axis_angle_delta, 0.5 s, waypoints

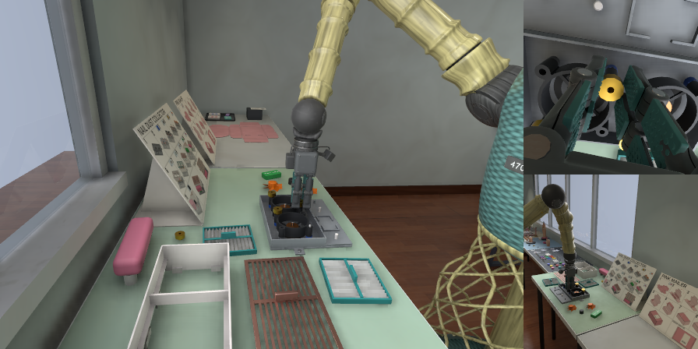R 593 -215 66, 0 0 -100, 12 99 0, 21. Base. Camera 797 507 426, -12 -92 -36, -99 11 4

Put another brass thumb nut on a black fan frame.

position: -0.1 0.2 -0.2; rotation: 0.00 0.00 -1.00 64.0; gripper: 1.8
